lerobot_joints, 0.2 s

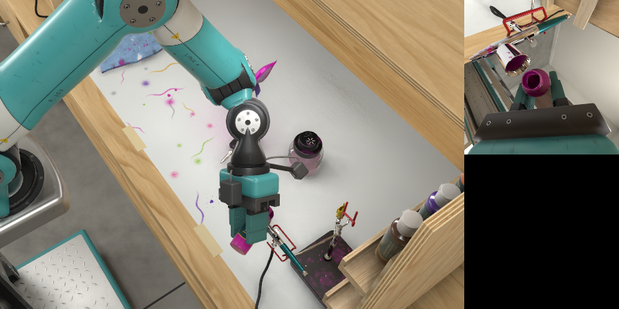R joints 16 44 115 50 27 138, 527 -382 220, -40 -60 -70, 20 -80 57, 28. Torso joints 775. Camera 285 -664 1009, 33 45 -83, 82 -57 1
{"j1.pos": 16.3, "j2.pos": 43.8, "j3.pos": 115.1, "j4.pos": 50.2, "j5.pos": 26.7, "j6.pos": 138.4, "grip.pos": 30, "t1.pos": 774.6}

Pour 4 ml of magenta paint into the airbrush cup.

{"j1.pos": 15.7, "j2.pos": 44.8, "j3.pos": 114.1, "j4.pos": 52.1, "j5.pos": 27.7, "j6.pos": 136.8, "grip.pos": 28, "t1.pos": 774.7}
